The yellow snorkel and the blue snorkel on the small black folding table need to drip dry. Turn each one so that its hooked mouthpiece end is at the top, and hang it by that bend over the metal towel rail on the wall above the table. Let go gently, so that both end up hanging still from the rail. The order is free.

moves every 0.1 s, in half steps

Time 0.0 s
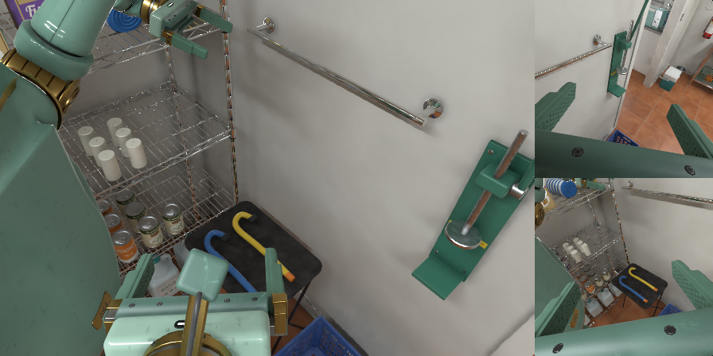C544 R484583305497540592600497504110e452617222 L475592443589532468465503406110e454527415

hold
E495490
E483464
E468432
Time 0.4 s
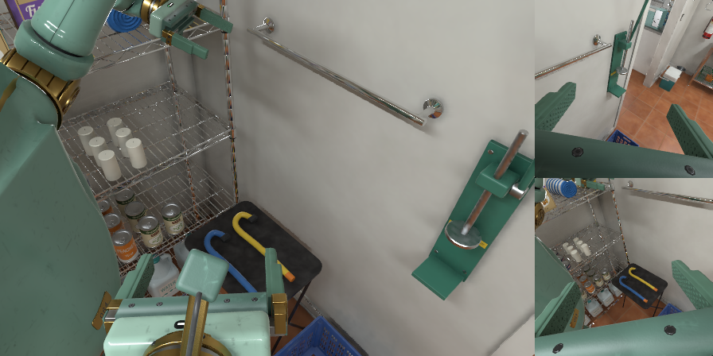C544 R484583305497540592600497504110e452617222 L476592443589532468465503406110e454527415

E457407
E454401
E461416
E475447
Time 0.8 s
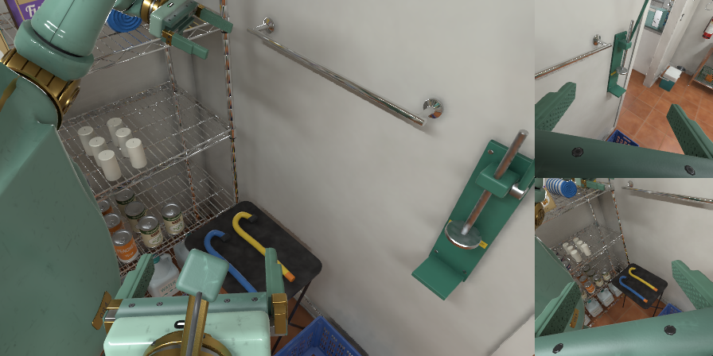C544 R484583305497540592600497504110e452617222 L476592443589532468465503406110e454527415

hold
hold
hold
hold
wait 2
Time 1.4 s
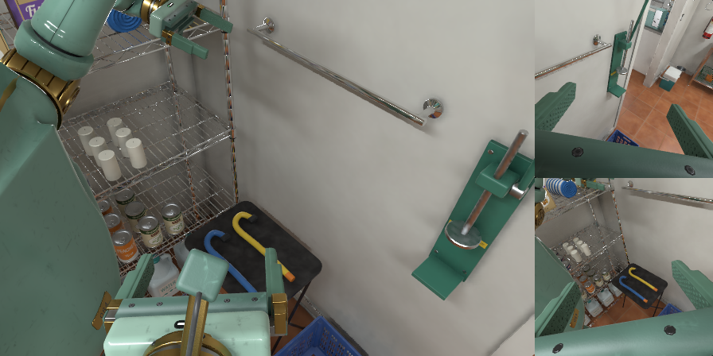C544 R484583305497540592600497504110e452617222 L475592443589532468465503406110e454527415

L501506497503504501500
L501512494504510500493
L503520491506518501500
R498498501 L506526487506522501493
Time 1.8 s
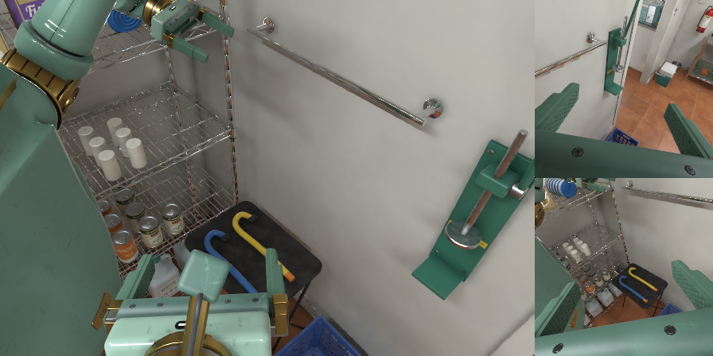C544 R484583305497540592600497504110e452617222 L476595442586533462458506410103e454528417

L506532484510526501500
L505536482512530500494
R499500498 L504540483510532501500
L505540485510532501493
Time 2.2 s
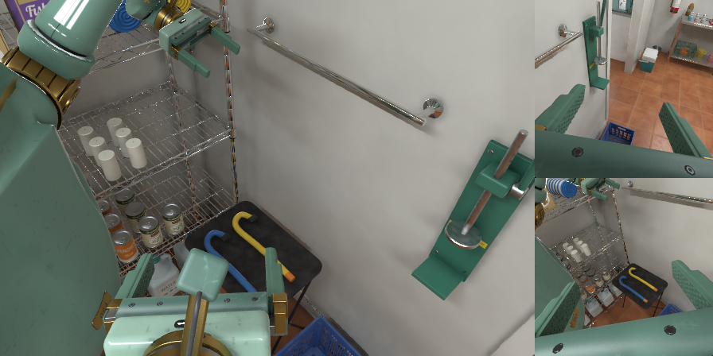C544 R484583305497540592600497504110e452617222 L477602438576536447439512421090e456531421

L503540486512532500500
L503538486512532500494
L501538487512532500500
L501538487511530498495e507520515
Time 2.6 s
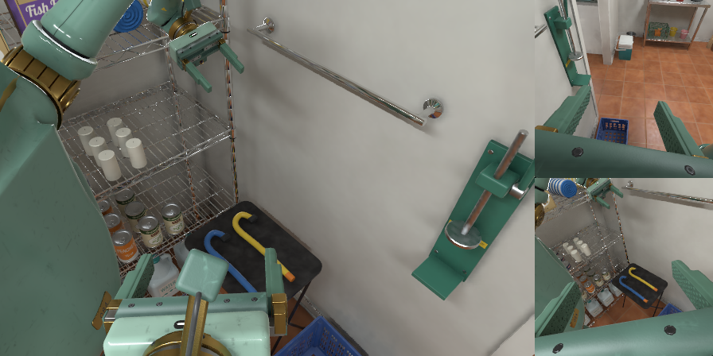C544 R484583305497540592600497504110e452617222 L478611435561541433422518440077e458537425

L501534490509526499500
L498530494509524499500
L498522494506518498500
L500514496503510498500
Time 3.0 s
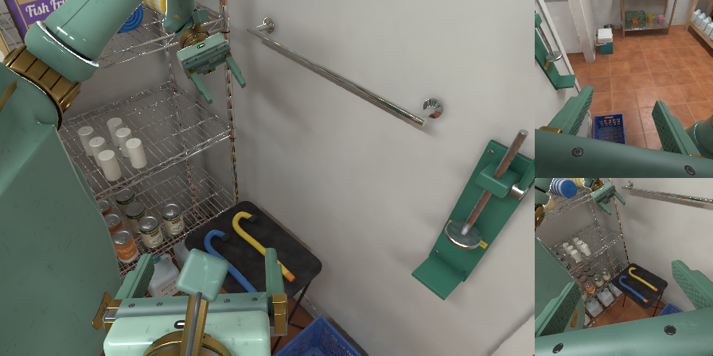C544 R484583305497540592600497504110e452617222 L478618434549544425413522456072e460540427

L499506498502504499500
L497500499501502502497
L497498499501500502497
L500498500
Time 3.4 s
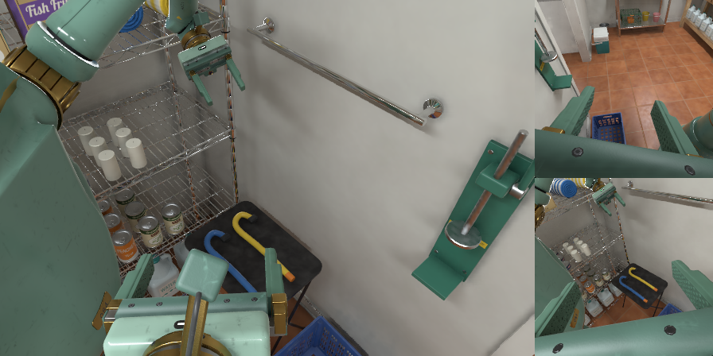C544 R484583305497540592600497504110e452617222 L478619433547545424412523458069e460541427

hold
hold
hold
L500502500
R500506500 L500506500e506512498
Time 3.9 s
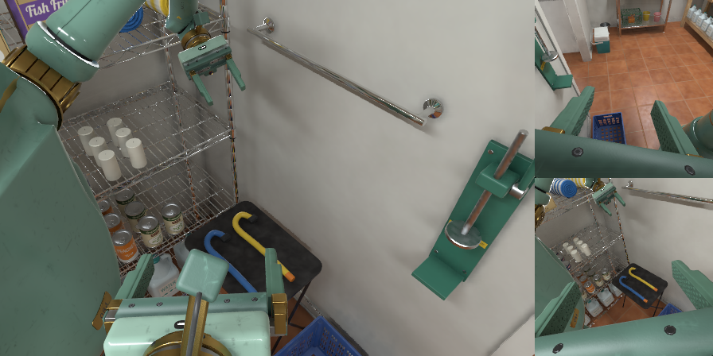C544 R484583305497540592600497504110e452617222 L478619433548545425412523458069e460541427

R500514500e495504489 L498514501e511524495
R500522500e494508483 L498520501e515532493
R499526498e496518486 L499526498e515538493
R499534498e498528489 L499534498e515546493
